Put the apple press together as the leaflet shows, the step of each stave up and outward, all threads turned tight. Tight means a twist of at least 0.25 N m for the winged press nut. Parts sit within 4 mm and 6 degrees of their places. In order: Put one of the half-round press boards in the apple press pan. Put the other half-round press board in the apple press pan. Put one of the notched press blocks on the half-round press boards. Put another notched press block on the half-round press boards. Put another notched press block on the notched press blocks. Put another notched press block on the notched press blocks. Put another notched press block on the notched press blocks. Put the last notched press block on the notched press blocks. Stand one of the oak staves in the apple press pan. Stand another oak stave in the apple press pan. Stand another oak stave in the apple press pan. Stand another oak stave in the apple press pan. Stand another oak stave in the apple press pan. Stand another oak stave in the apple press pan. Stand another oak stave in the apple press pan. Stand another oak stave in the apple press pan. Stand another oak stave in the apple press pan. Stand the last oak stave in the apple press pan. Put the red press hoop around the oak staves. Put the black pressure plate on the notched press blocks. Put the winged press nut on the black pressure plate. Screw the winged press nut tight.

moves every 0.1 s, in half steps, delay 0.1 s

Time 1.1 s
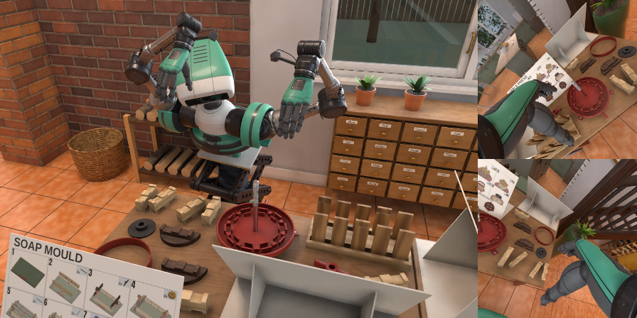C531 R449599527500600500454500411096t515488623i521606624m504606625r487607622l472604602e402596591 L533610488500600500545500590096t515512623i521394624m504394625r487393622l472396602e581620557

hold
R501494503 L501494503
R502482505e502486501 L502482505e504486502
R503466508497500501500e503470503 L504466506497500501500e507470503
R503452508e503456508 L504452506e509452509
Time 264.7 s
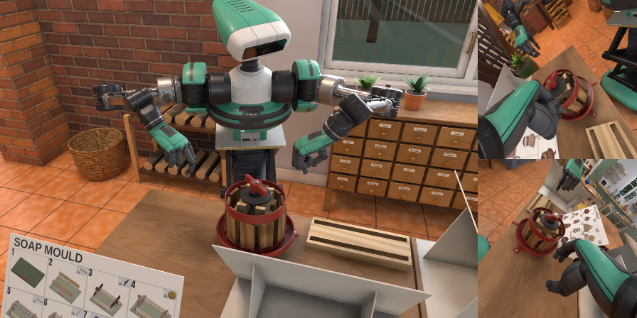C531 R453636475500600500588500452048t515515624i524578625m506578626r490541566l479539560e383609548 L549635461500600500600500491000t521456580i517452624m506456575r490460566l477461560e618607526

L590506495500484500500e530504536
L563506496e518502524
L541504497
L521502498
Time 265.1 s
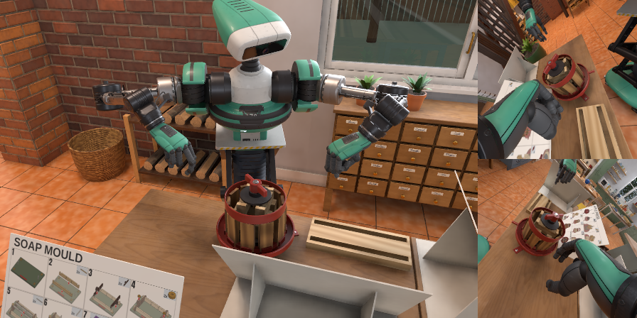C531 R453636475500600500588500452048t515515624i524578625m506578626r490541566l479539560e383609548 L567636460500600500600500503000t521456580i517452624m506456575r490460566l477461560e623608531

hold
hold
hold
hold
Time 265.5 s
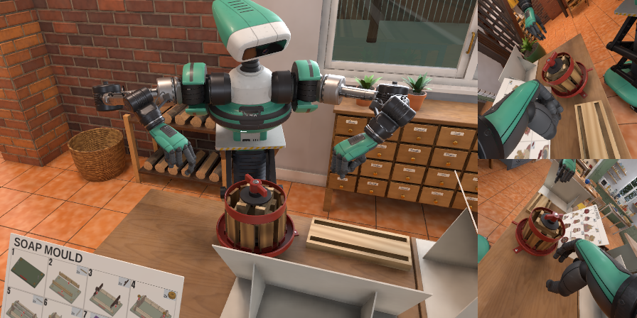C531 R453636475500600500588500452048t515515624i524578625m506578626r490541566l479539560e383609548 L568636460500600500600500502000t521456580i517452624m506456575r490460566l477461560e623608532

hold
hold
hold
hold
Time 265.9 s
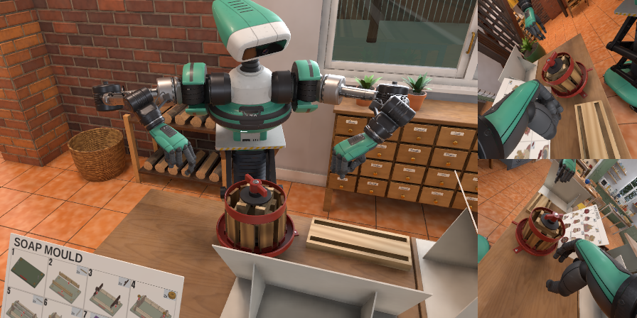C531 R453636475500600500588500452048t515515624i524578625m506578626r490541566l479539560e383609548 L568636460500600500600500502000t521456580i517452624m506456575r490460566l477461560e623608532

hold
hold
hold
hold
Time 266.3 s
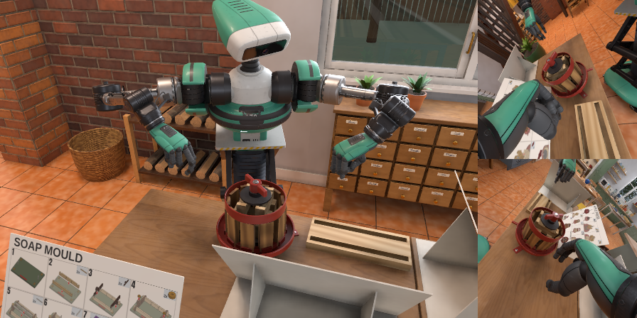C531 R453636475500600500588500452048t515515624i524578625m506578626r490541566l479539560e383609548 L568636460500600500600500502000t521456580i517452624m506456575r490460566l477461560e623608532

done
